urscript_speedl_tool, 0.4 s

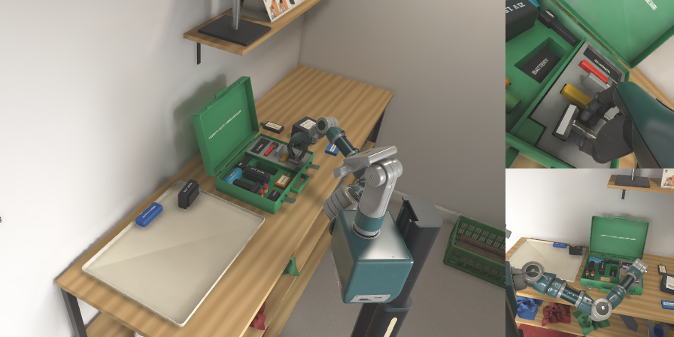R 282 1208 1619, 1 100 2, -88 0 48, 20, tips 15 30 124, 23 65 125, 7 65 125, -10 40 64, -21 40 58. Base. Camera 1284, 4 62 78, 100 -7 0

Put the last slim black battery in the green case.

speedl(in_tool([0.103, 0.020, -0.126, -0.01, 0.00, -0.03]), a=5)
rq_move(180)
set_thumb([0.000, -0.004, -0.003])
set_index([0.001, 0.010, -0.001])
set_middle([0.000, 0.011, -0.001])
set_ring([0.000, 0.000, 0.004])
set_little([0.000, 0.000, 0.000])
set_base([0.000, 0.000, 0.000])
